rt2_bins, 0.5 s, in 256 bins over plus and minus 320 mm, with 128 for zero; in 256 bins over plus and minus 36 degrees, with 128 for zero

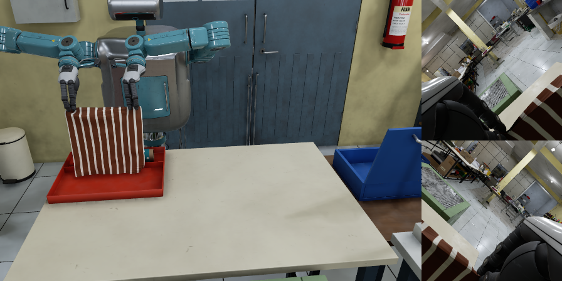R 531 -192 263, 34 0 -94, 94 1 34, 0, tips 12 40 124, 21 47 125, 5 51 126. L 529 -2 257, 34 1 -94, -94 0 -34, 0, tips 14 -39 125, 21 -52 126, 2 -49 125. Base. Camera 1627 174 685, -89 6 -46, 8 100 -2

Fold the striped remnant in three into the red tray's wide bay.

0 150 128 108 128 128 128 255 128 128 128 128 128 128 128 128 128 150 128 108 128 128 128 255 128 128 128 128 128 128 128 128 128 128 128 128
